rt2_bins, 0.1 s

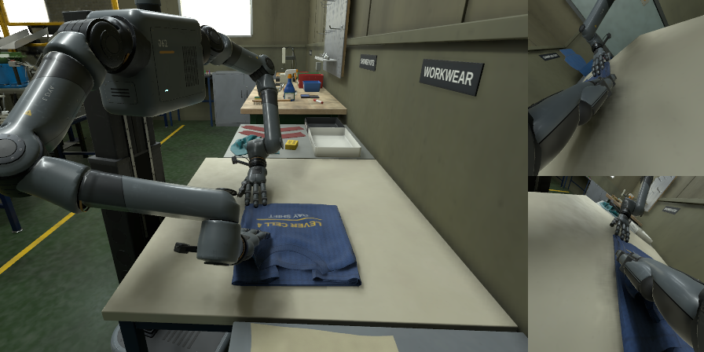R 384 -213 781, -4 20 -98, -2 98 20, 27, tips 58 103 74, 33 142 96, 6 152 103, -22 144 97. L 285 115 767, 11 -28 -95, -34 89 -30, 28, tips 58 -103 74, 33 -143 96, 6 -153 101, -22 -144 97. Base. Camera 639 -751 1268, -31 87 -39, 94 34 -1

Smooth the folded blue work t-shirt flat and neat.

0 128 124 128 128 128 128 184 128 128 128 128 128 128 128 128 128 128 129 128 128 128 128 128 128 128 189 128 128 128 128 128 128 128 128 128 128 128 128 128 128 128
